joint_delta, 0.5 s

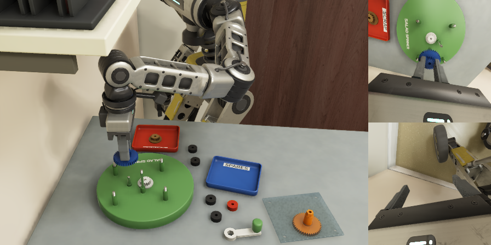R joints -42 9 -1 83 9 -41 0, 42 -271 459, 0 0 -100, 0 100 0, 110. L joints 70 63 -49 74 -106 110 -21, 470 475 974, 0 1 -100, 44 90 0, 22. Torso joints 377. Base. Camera 660 1136 1532, -37 -73 -58, -89 45 0

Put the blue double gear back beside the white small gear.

L470507497508503470503478
